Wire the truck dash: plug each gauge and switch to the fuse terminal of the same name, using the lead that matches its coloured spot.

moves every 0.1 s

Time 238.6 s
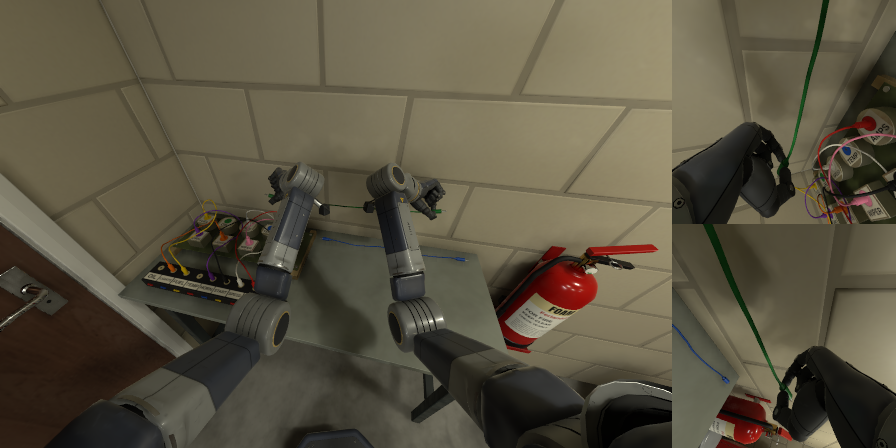C542 R573600376573565478531497595001t518535606i518557608m507545564r490542557l478541552e544610300 L451600395424564513485503401001t517466606i519443608m507456565r490458557l478459552e470601296

B513564520
B513564520
B512563520
B511560519
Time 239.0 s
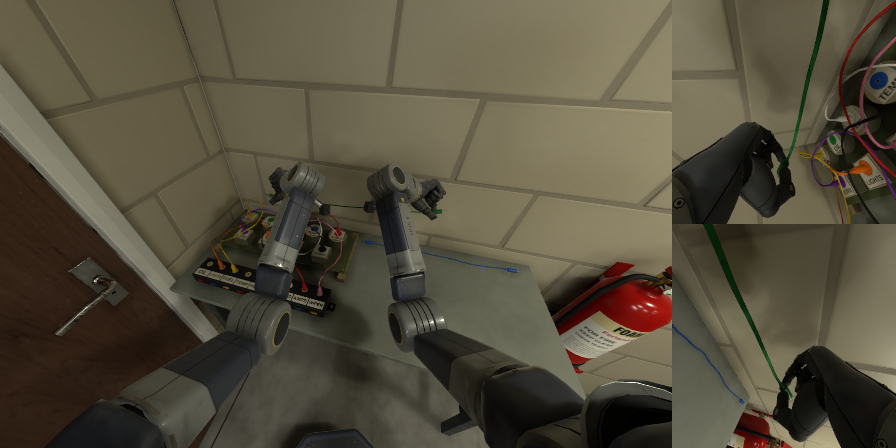C542 R573600376573564478531497595001t518535606i518557608m507545564r490542557l478541552e545610299 L451600395425564513485503401001t517466606i519443608m507456565r490458557l478459552e470601296

B511555518
B510549516
B508542513
B507533510
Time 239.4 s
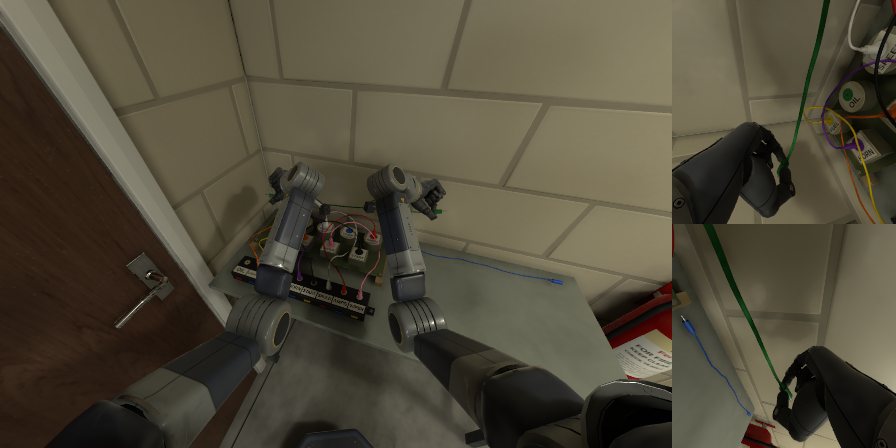C542 R573599376574564478531497595001t518535606i518557608m507545564r490542557l478541552e544610300 L451600395425565513485503401001t517466606i519443608m507456565r490458557l478459552e469601296

B505524507
Rt500502500i501496498r500501500 B503514505
hold
hold
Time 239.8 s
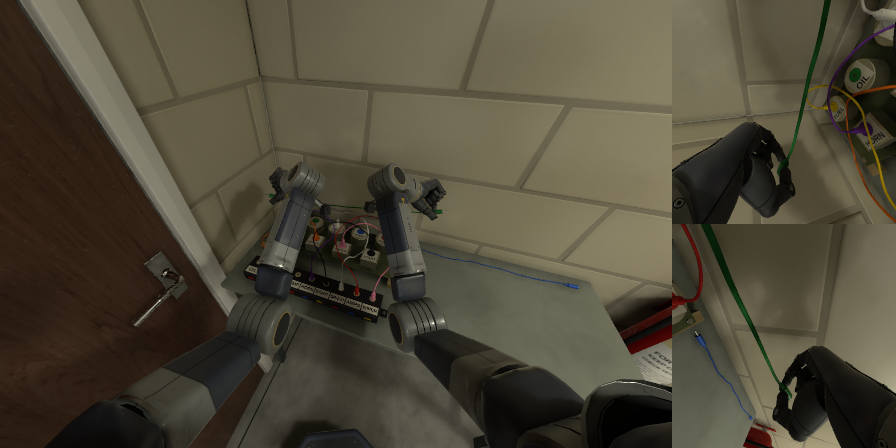C542 R574599376573564478531497595001t518534606i519557608m507545564r490542557l478541552e542610300 L452600395425564514485503401001t517466606i519443608m507456565r490458557l478459552e467601296

hold
hold
hold
hold
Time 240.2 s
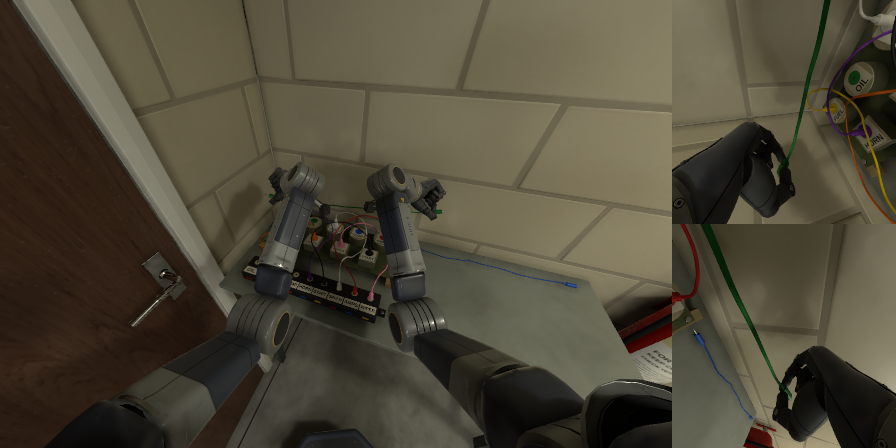C542 R573600376573565478531497595001t518534606i519557608m507545564r490542558l478541552e541610300 L451600395425564513485503401001t517466606i519443608m507456565r490458557l478459552e466601297

hold
hold
hold
R493499502502501503500 L498500496502498496500
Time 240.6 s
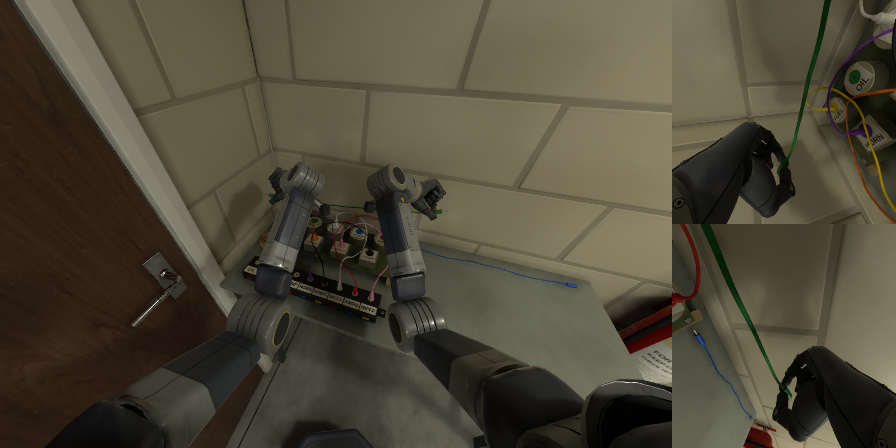C542 R573600376573565478531497595001t518534606i519557608m507545564r490542558l478541552e541610300 L451600395425565513485504401001t517466606i519443608m507456565r490458557l478459552e466601297

R484498506505502507500 L496500494505496492500
R475498509508503511500t500504499i500496498 L493501491507494488500i501505498r500499500
R468498512510503515500 L492502488509491484500
R461497515512504519500 L491502486512489481500
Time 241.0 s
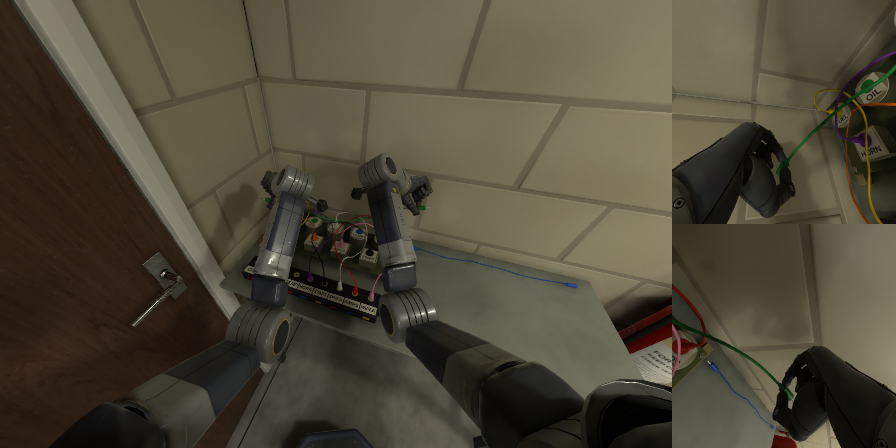C542 R560600381558580485537491593001t518534607i518557608m507545564r490542558l478541552e536606303 L449601391438577515499518402001t517466606i519443608m507456565r490458558l478459552e466605294

R457497517514505521500 L490502484513488478500
R454498518515506522500 L489503483513488477500
R453498519516506523500 L489504483514488477500
R453498519516505523500 L489504483514487477500
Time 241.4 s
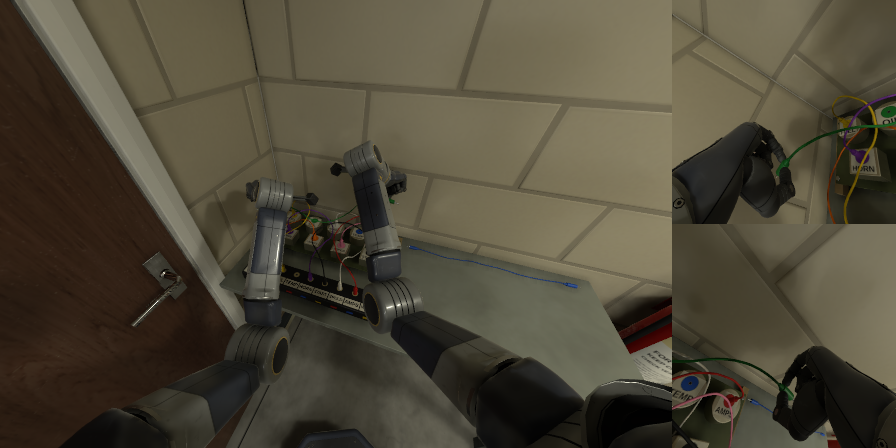C542 R539600391526596501549485586001t517534607i518557608m507545564r490542558l478541552e528599305 L445603385465591524526534410001t517466606i519443608m507456565r490458558l478459552e465612288

R453499518515505523500 L489504483514487477500
R453500518515506523500 L490505483514488477500
R454500518516506523500 L490505483513488477500
R454500518516506523500 L489505483513487477500
